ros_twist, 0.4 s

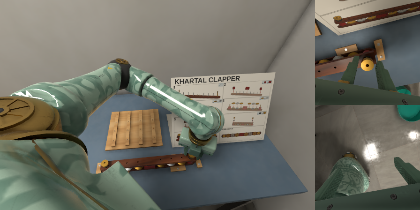R 47 -493 764, -1 0 -100, -72 -69 1, 110. L 381 123 889, 1 1 -100, 36 -93 0, 36. Base. Head 43 46. Camera 118 55 1397, 51 48 -72, 68 -73 0

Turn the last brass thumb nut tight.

right_twist: {linear: {x: 0.000, y: 0.000, z: 0.000}, angular: {x: 0.00, y: 0.00, z: 0.00}}
right_gripper: {position: 0.110}
left_twist: {linear: {x: 0.000, y: 0.000, z: 0.001}, angular: {x: 0.00, y: 0.00, z: -0.24}}
left_gripper: {position: 0.000}
cmd_vel: {linear: {x: 0.000, y: 0.000}, angular: {z: 0.000}}
head: {pan: 0.00, tilt: 0.00}
